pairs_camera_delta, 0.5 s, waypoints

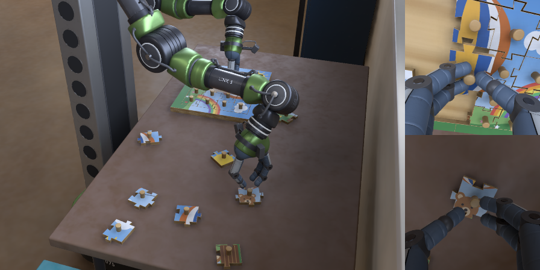R 118 115 1212, 0 82 58, 89 -26 37, 18, tips 0 -18 146, 12 17 146, -12 17 146. L 100 -193 1636, 0 82 57, -19 56 -80, 5, tips 0 11 145, 12 -10 147, -12 -11 147. Base. Camera 852, 0 -82 -58

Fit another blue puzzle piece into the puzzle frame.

R: position x=+0 y=+0 z=+0 grip=+1 thumb thumb_x=+0 thumb_y=+0 thumb_z=+0 index index_x=+0 index_y=+1 index_z=+0 middle middle_x=+0 middle_y=+0 middle_z=+0 | L: position x=+3 y=+10 z=+13 rotation rx=+0.2 ry=+0.1 rz=-0.4 grip=-3 thumb thumb_x=+0 thumb_y=-2 thumb_z=-1 index index_x=+0 index_y=+0 index_z=+0 middle middle_x=+0 middle_y=+2 middle_z=+0 | base forward=+0 left=+0 turn_left=+0.0
